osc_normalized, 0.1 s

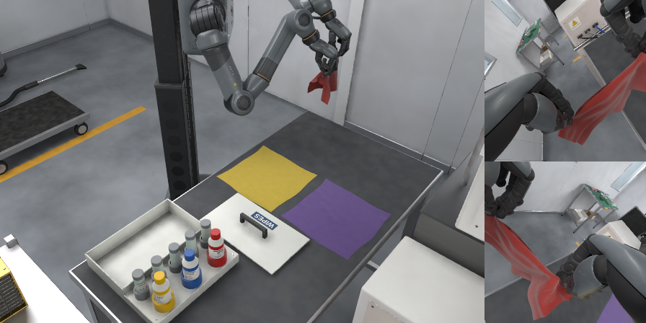R 493 -133 242, 1 0 -100, 99 -13 1, 0, tips 15 45 120, 24 51 125, 6 51 121, -14 43 56. L 549 23 240, 0 -1 -100, -88 47 0, 0, tips 15 -42 123, 24 -52 124, 6 -50 125, -14 -43 56. Base. Camera 321 -1671 1039, -7 78 -63, 100 9 0

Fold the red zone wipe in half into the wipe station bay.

[0.000, 0.000, 0.000, 0.000, 0.000, 0.000, 1.00, 0.000, 0.000, 0.000, 0.000, 0.000, 0.000, 0.000, 0.000, 0.000, 0.000, 0.000, 0.000, 0.000, 0.000, 0.000, 0.000, 0.000, 0.000, 1.00, 0.000, 0.000, 0.000, 0.000, 0.000, 0.000, 0.000, 0.000, 0.000, 0.000, 0.000, 0.000, 0.000, 0.000, 0.096]
